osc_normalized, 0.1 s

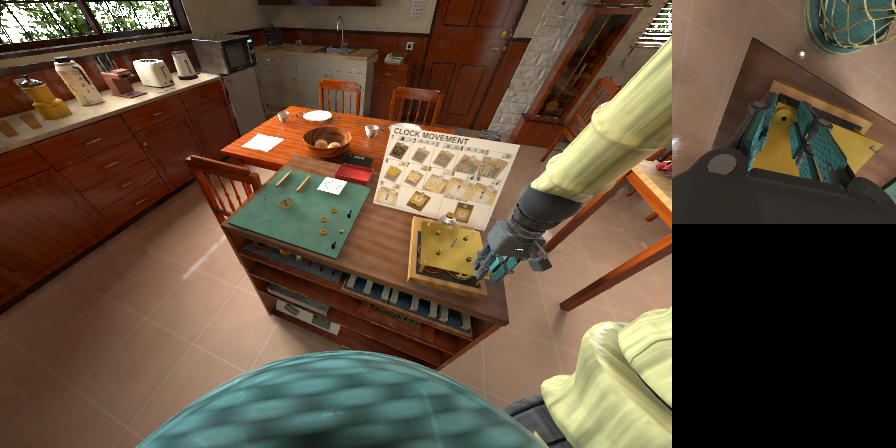R 406 -438 110, -1 1 -100, 28 96 0, 28. Base. Camera 131 -10 606, 70 -8 -71, -11 -99 0

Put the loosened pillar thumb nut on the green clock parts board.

[0.001, 0.002, 0.000, -0.001, -0.003, -0.362, 0.50, 0.000, 0.000, 0.000]
